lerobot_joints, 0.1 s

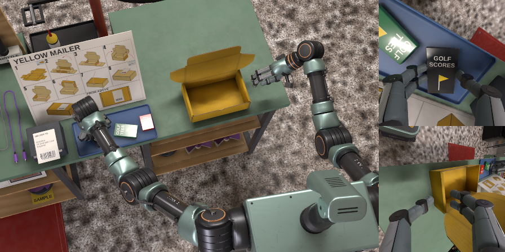R joints 44 -4 62 36 -103 -82, 620 -59 959, -4 62 -79, -5 79 62, 31, tips 0 -24 145, 12 24 147, -12 23 146. L joints 40 35 45 26 -91 -83, 552 561 863, 0 0 -100, -52 86 0, 53, tips 0 35 145, 12 -35 146, -12 -35 147. Torso joints 751. Base. Camera -72 378 2583, 33 -9 -94, -17 -99 4
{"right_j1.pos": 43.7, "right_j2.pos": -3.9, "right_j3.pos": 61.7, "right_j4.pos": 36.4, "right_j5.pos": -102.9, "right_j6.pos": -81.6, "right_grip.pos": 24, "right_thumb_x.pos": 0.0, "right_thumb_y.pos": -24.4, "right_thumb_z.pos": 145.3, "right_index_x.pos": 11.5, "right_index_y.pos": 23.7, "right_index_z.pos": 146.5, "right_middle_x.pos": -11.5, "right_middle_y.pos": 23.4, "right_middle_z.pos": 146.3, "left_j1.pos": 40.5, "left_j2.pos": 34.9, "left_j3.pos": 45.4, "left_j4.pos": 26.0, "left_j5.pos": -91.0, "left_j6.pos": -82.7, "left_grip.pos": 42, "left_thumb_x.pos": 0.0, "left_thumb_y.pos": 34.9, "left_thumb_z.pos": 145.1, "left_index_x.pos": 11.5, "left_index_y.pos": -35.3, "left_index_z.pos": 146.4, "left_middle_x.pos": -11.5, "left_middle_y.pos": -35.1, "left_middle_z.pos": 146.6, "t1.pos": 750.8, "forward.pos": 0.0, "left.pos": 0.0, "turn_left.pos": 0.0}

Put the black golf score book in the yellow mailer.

{"right_j1.pos": 43.7, "right_j2.pos": -3.8, "right_j3.pos": 61.8, "right_j4.pos": 36.4, "right_j5.pos": -103.0, "right_j6.pos": -81.6, "right_grip.pos": 25, "right_thumb_x.pos": 0.0, "right_thumb_y.pos": -23.9, "right_thumb_z.pos": 145.3, "right_index_x.pos": 11.5, "right_index_y.pos": 23.2, "right_index_z.pos": 146.8, "right_middle_x.pos": -11.5, "right_middle_y.pos": 23.2, "right_middle_z.pos": 146.4, "left_j1.pos": 40.3, "left_j2.pos": 36.1, "left_j3.pos": 50.0, "left_j4.pos": 27.0, "left_j5.pos": -95.3, "left_j6.pos": -81.4, "left_grip.pos": 30, "left_thumb_x.pos": 0.0, "left_thumb_y.pos": 22.1, "left_thumb_z.pos": 142.5, "left_index_x.pos": 11.5, "left_index_y.pos": -23.8, "left_index_z.pos": 144.7, "left_middle_x.pos": -11.5, "left_middle_y.pos": -25.1, "left_middle_z.pos": 145.3, "t1.pos": 751.0, "forward.pos": -0.1, "left.pos": 0.1, "turn_left.pos": 0.0}
